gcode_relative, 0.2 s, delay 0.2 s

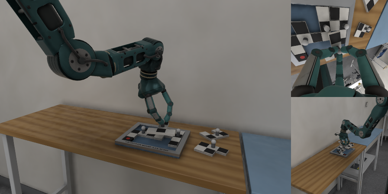R 365 -353 91, -26 -35 -90, -73 -54 42, 9, tips 0 -13 152, 11 6 152, -11 6 152. Camera -274 -293 328, 97 0 -24, 0 -100 1

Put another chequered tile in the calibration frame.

G91 G1 X-3.2 Y-1.1 Z-12.3 A-0.2 B-0.1 C-1.7 S0.0
M100 (middle) 0.1 -1.0 -0.1
